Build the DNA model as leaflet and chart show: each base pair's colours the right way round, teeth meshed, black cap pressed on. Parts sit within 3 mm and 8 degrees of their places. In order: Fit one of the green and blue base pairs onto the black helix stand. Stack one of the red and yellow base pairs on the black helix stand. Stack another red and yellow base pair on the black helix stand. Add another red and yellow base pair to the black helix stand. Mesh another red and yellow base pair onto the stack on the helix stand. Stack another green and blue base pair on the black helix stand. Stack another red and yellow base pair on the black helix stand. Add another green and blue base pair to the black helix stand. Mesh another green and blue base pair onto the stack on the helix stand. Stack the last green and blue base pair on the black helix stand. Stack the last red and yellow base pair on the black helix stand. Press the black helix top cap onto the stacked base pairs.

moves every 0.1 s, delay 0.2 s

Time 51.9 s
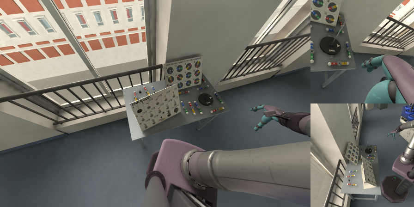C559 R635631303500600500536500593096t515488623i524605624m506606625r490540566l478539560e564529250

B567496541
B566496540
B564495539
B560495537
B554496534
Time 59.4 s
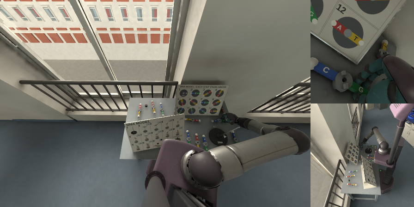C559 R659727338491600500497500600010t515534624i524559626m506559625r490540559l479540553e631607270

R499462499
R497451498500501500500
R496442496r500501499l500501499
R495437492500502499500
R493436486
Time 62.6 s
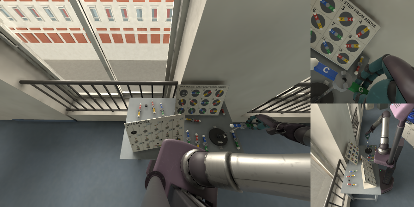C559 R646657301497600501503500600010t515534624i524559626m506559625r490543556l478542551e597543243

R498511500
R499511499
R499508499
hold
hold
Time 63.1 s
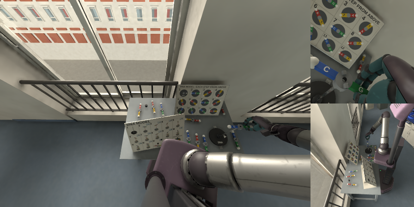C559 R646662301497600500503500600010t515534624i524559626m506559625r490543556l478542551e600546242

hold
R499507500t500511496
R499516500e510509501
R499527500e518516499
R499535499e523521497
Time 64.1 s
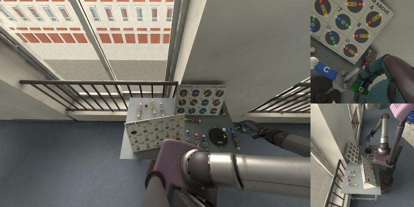C559 R646681302497600501502500600009t514534624i524559626m506559625r490543556l478542551e614559240

R499549499
R499549499
R499549500
R499546500
R499541500
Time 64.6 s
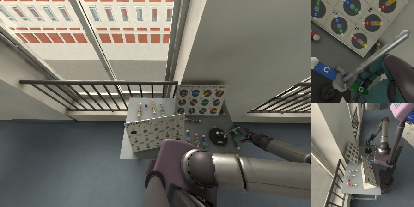C559 R646702302497600501502499600009t514534624i524559626m506559625r490543556l478542551e625577236

R499533499
R499526499t501510497m500494497
R499517500
R499511500
hold
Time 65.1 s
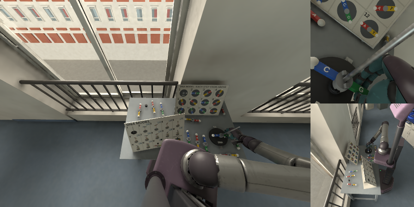C559 R646718302497600501502499600009t515534624i524559626m506559625r490543556l478542551e630591234

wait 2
Rt501508498i499495499m500496498
Rt500503499i500498499m500499499
Rt500499500i500501500m500501500
Rt500497500i500503500m500503500
Rt500496500i500505500m500504500
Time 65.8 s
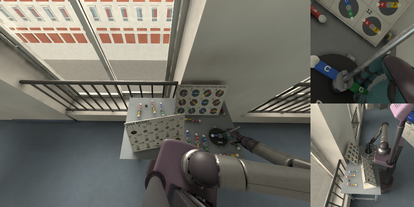C559 R646720302497600501502499600011t515533624i524559626m506559625r490543556l478542551e630592234

hold
Ri500504500m500503500r500498502l500499502
Ri500502500r500499504
Rr500498507l501498506
Rl501499503
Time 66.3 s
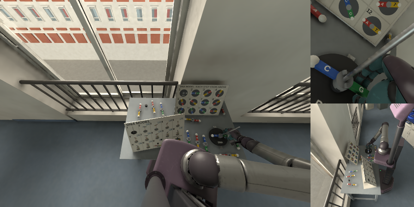C559 R646720302497600501502499600020t515529624i524564626m506564625r490542557l478542552e630592234

Rr500500504l501498504
Rr500500502l501499503
R499497500r500500502
R500489500r500500502l500500502
R503478501r500500502
R507463507l500500501e490464519
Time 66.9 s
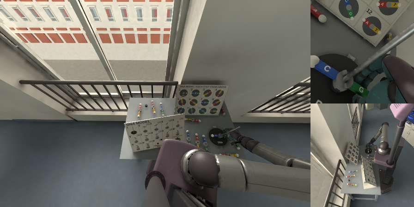C559 R646719302497600501502499600020t515529624i524565625m506564625r490541564l479539558e630591234

R509452515500500501500r500499501e486455528
R507446527
R501446537499500502500
R491454547
R481465553499501501500
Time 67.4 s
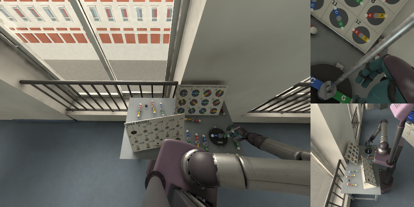C559 R649702308497600501502499600020t515529624i524565625m506564625r490540566l479539559e624574245

R467480554500502501500
R457493550500503501500
R447506540500504501500
R443517531500504501500
R441528520500504501500
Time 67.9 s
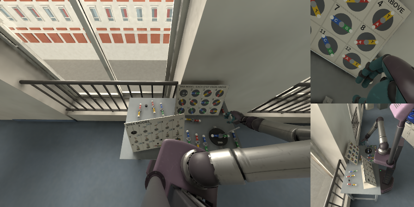C559 R638692329494600500504500600020t515529624i524565625m506565625r490540566l479539559e620568258

R441535512500504502500
R443540506501504502500e534581466
R445541503501504501500e529590466
R451538502501504501500e520586473
R458533502e510576484
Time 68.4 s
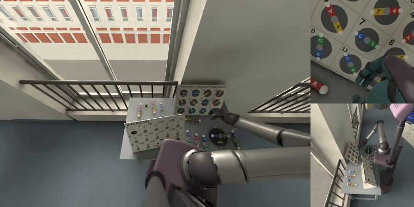C559 R613706337492600500510501599020t515529624i524565625m506565625r490540566l479539559e632594248

R468526502500503500500e505557492
R476519500
R485511500
hold
hold
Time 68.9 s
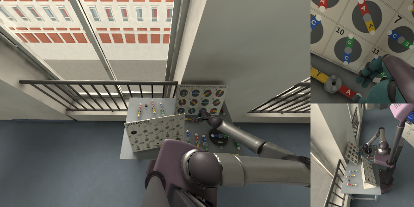C559 R598717338491600501514500599020t515529624i524565625m506565625r490540566l479539559e634617244

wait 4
R500500499
hold
hold
hold
R499510499
R499520499
R499524500
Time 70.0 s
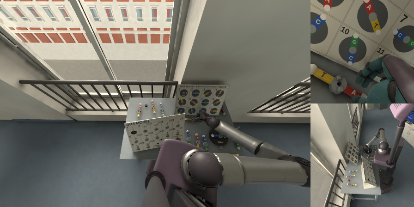C559 R597719338492600501514500599020t515529624i524565625m506565625r490540566l479539559e634618245

R499520500
R499512499
R499505499
hold
Rt500504500i500495500m500496500
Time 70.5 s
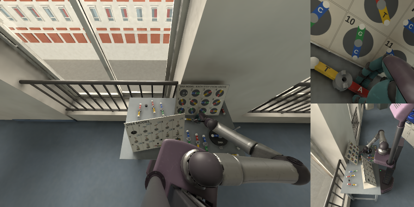C559 R597727338491600501514500599020t515529624i524565625m506565625r490540566l479539559e634625245

hold
Rt500504500i500494500m500495500
Rt500504500i500494500m500495500
Rt500504500i500498500m500495500
Rt501500500i500498499m500499500
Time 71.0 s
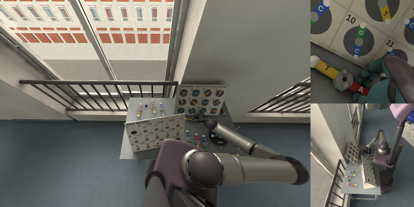C559 R597727338491600501514500599013t515532624i524560626m506560625r490540566l479539559e634625245

Rt501505499i499497499m500499499r500500499
Rt501509497i499495498m500497498r500500497l500500498
Rt501512496i499494498m500496498l501500497
Rr500500497
Rt501511497i499493498m500495498r500500497l501501497
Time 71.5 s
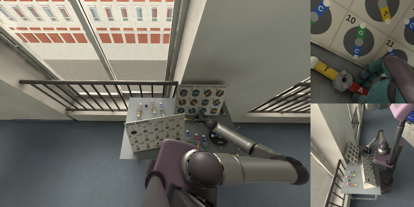C559 R597727338491600501514500599010t515533624i524558626m506559625r490540564l478539558e634625245

Rr500500497
Rr500500497l500500498
Rr500501497l500500498
hold
R499494499i499494498r500501497l500501498e500498497
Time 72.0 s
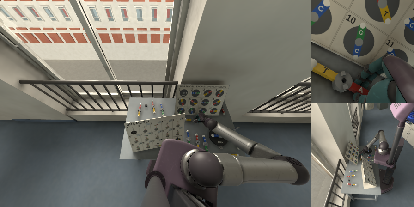C559 R597727338491600501514500599010t515533624i524558626m507559625r490540560l479540555e634625245

R499484499
R503470497501498500500
R510457494501496500500t502511497r500501499l500501499
R518447489500492500500e497418501
R525443484500489500500
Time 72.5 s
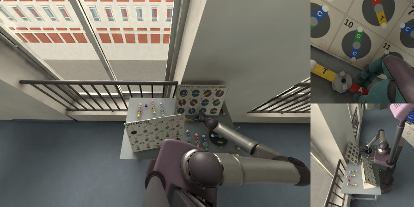C559 R597721337491600501513500599010t515533624i524558626m507559625r490541557l478540552e634616244

R529441482500486499500r500501499l500501499
R532441481500485499500
R534440481500485499500
R535440480500485500500
R535440479500485500500
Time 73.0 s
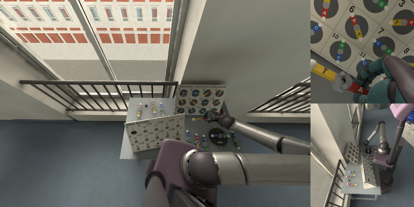C559 R609697330493600500495500600010t515533624i524558626m507558625r490542556l478542551e623572251

R535441478500484500500
R534442477500484500500
R535443476499484500500
R535444475499484500500
R536446474500484500500
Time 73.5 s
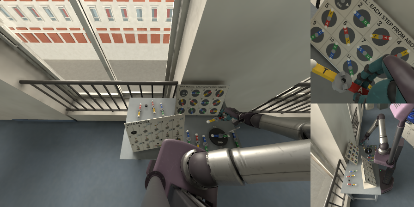C559 R625672322494600499473499596010t515533624i524558626m507558625r490542556l478542551e605550254

R534450474500485500500
R531456475500486500500
R525464479500489500500
R519473484500491500500
R512483489
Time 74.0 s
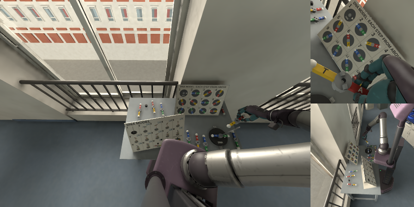C559 R639651311495600498452499588010t515533624i524558626m507558625r490542556l478542551e601546250

R506491494500497500500
hold
hold
hold
Rt503512497r499501500
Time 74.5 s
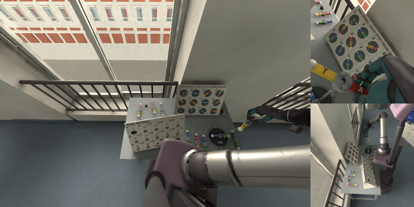C559 R644645308495600498446499584010t515533624i524558626m507558625r490542556l478542551e601547249

hold
hold
R498499500
hold
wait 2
R499510497501498500500
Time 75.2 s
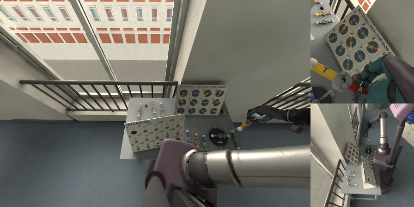C559 R644645308495600498446499584009t516534625i525558626m507558625r489543556l478542551e601546249

R500521496502497499500
R500529496
R500529498
R499524499
R499519499
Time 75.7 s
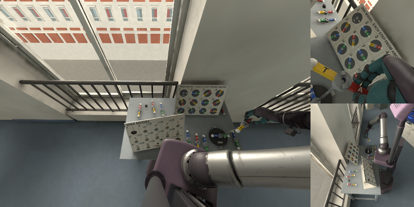C559 R644653307495600499444498583009t516534625i525558626m507558625r489543556l478542551e605550249

R499514499
R498512499
R498512499
R498511499e504505504
R499508499
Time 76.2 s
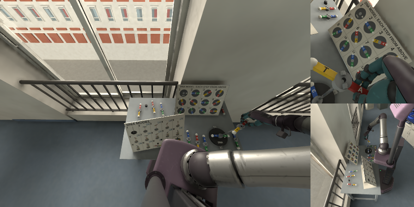C559 R644661307495600499444498583010t516534625i525558626m507559625r489543556l478542551e609553249

hold
hold
hold
R499507499
R499516499
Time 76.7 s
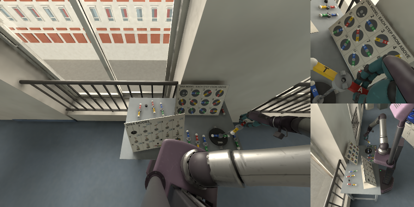C559 R644663307496600499444498583010t516534625i525558626m507559625r489543556l478542551e609554250

R499528499
R499537500
R499545500
R499550500
R499552499
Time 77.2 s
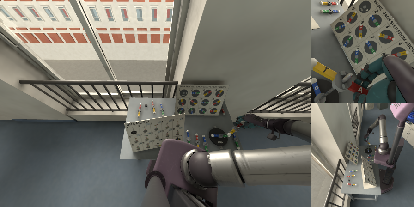C559 R644675307495600499444498583010t516534625i525558626m507559625r489543556l478542551e615561251

R498553499
R498553499
R498552499
R499548499t501512496i498494498m499495498
R499543499
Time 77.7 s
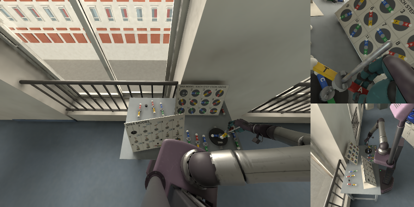C559 R644698307495600499444498583010t516534625i525558626m507559625r489543556l478542551e625576252

R498535500
R499528500
R499519500
R499512499e503509505
Re501503505
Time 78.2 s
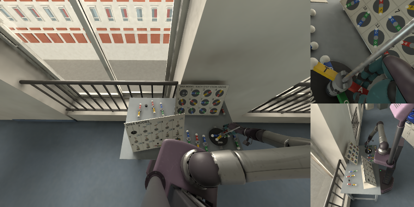C559 R644713307495600499444498583009t515534624i524558626m506559625r489543556l478542551e630589253

hold
hold
hold
R499499500500499500500t501508497i499496498m500496498
Rt500503499i500499499m500499499
Rt500499500i500501500m500501500
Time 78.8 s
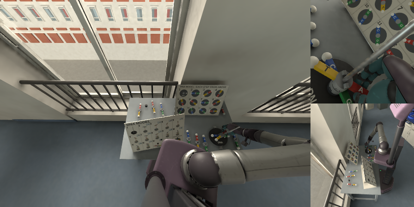C559 R644715307495600499444498583009t515534624i524558626m506559625r489543556l478542551e630590254

R499499499t500497500i500503500m500503500
Rt500495500i500505500m500505500
Rt500495500i500506500m500505500r500498503l501498503
Rt500498500i500504500r500499503l501497505
Rm500501500r500498507l500499503
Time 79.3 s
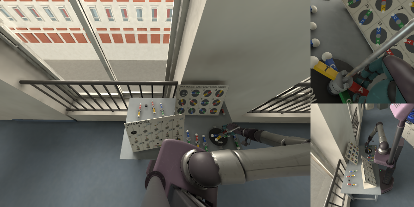C559 R644715307495600499444498583017t515530624i524562625m506563625r489543556l478542551e630590255

Rr500500504l500499505
hold
Rr500500502l501499504
Rr500500502l501500502
R499497500
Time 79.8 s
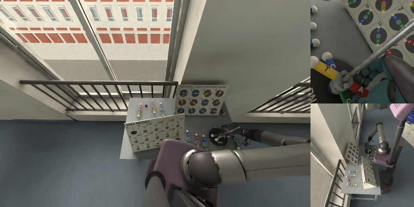C559 R644715307495600499444498582021t515529624i524565625m506565625r490541563l478539558e630590255

R500489500r500500502
R500479503l500500501
R497467511500498500500r500499501
R492458521500496500500r500499501
R480456529499493500500
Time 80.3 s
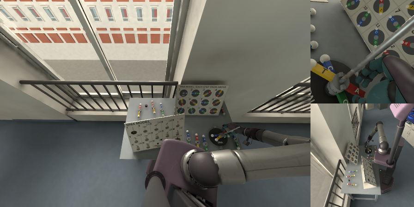C559 R644709309495600499443498582021t515529624i524565625m506565625r490541565l478539560e629585255

R468459534499491500500
R455467534499490500500
R448475533500490500500
R442482529500491500500
R439488528500491501500
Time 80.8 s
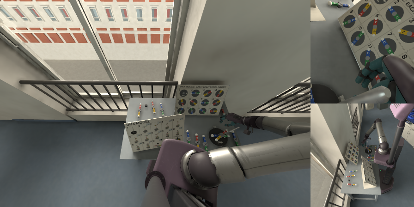C559 R631693322496600497433499575021t515529624i524565625m506565625r490540566l478539560e622572263

R437492526500491501500
R436495526500491501500
R436497524500491500500e484492527
R436498524500492500500
R436499523500492500500
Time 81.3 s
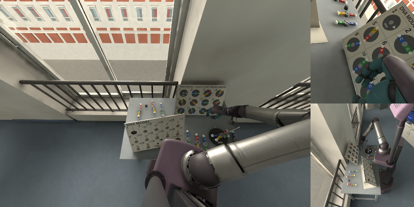C559 R604690334495600496424499565021t515529624i524565625m506565625r490540566l478539560e615567272

R436500523500492500500
R436500523500491500500
R436501522500491500500
R436502522500492501500
R436503521499492501500
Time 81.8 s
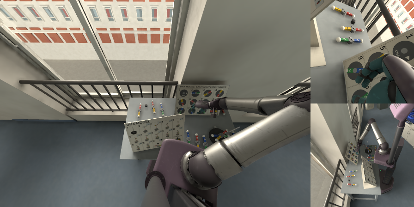C559 R577690344496600495416499555021t515529624i524565625m506565625r490540566l478539560e608566285

R435504521500492500500e474506538
R435504521500492500500e470506539
R435506520500492500500
R436507519500492500500
R436510518500492500500
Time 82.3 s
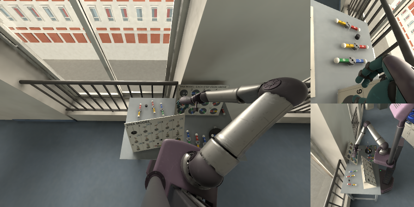C559 R550692353497600494410500544021t515529624i524565625m506565625r490540566l478539560e597568301

R436512517500492500500
R437515516500492500500
R437517514500492501500
R437519513500492501500
R437519512500492500500e453524530
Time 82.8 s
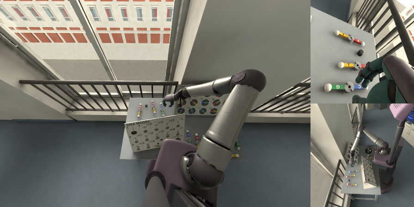C559 R523698361497600493406500533021t515529624i524565625m506565625r490540566l478539560e582576316

R437520512500492500500e450524527
R437520512500492500500e448526524
R438521511500492500500e448529521
R438521511500492500500e447530517
R438522511501492500500e446532514
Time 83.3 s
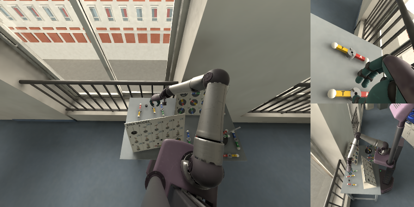C559 R496707367498600491402500522021t515529624i524565625m506565625r490540566l478539560e561586328

R439522511501493500500e447534510
R445520509501493501500e450532506
R452516508500494501500e457531503
R463512506500495500500
R473509504
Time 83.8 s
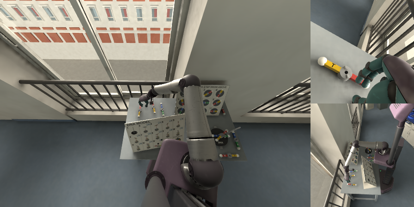C559 R471716372499600491401500511021t515529624i524565625m506565625r490540566l478539560e540600332

R485505502
hold
hold
R500499499
hold
